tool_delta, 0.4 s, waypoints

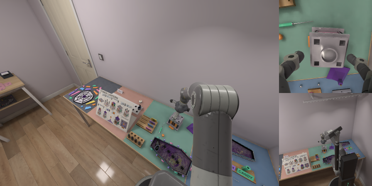R 348 725 503, 2 100 1, 69 -2 73, 101, tips 0 -63 176, 30 121 160, 0 62 178, -30 123 159. Base. Head 33 42. Camera 869, 0 66 75, 100 0 0

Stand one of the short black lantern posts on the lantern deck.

R544409479499500495475t500508500i500503497m500482500r500502498 B500500500
